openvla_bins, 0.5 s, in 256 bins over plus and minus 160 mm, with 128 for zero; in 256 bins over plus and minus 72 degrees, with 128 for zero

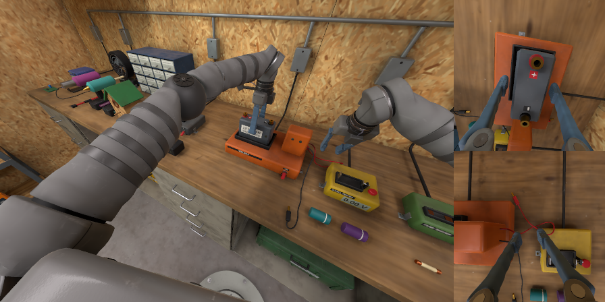R 395 -12 572, 13 41 90, 94 24 -24, 36. L 136 -120 680, -1 70 71, 50 -61 61, 95. Camera 530, 0 -71 -70

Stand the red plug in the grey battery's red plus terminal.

129 91 124 122 128 132 82 127 101 97 133 130 126 227
